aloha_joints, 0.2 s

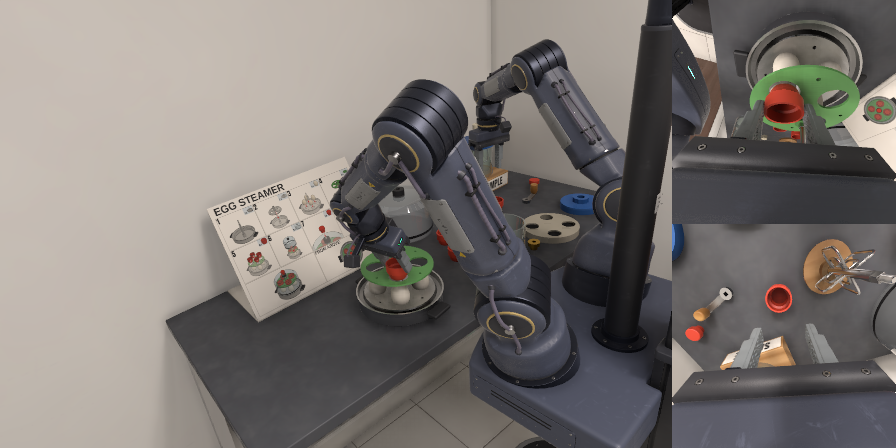R joints -15 42 -57 73 18 70 -15, 522 -400 142, 1 0 -100, 34 94 0, 54. L joints 28 9 25 121 5 47 -87, 366 166 141, 7 -46 -88, 99 17 -1, 48. Torso joints 516. Camera -281 753 688, 74 -51 -44, -62 -77 -15
[0.482, 0.149, 0.444, 2.117, 0.095, 0.822, -1.521, 0.44, -0.265, 0.732, -0.992, 1.282, 0.317, 1.213, -0.263, 0.49, 0.516]

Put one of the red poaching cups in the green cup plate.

[0.485, 0.171, 0.437, 2.133, 0.087, 0.786, -1.529, 0.40, -0.265, 0.732, -0.992, 1.283, 0.317, 1.213, -0.263, 0.49, 0.516]
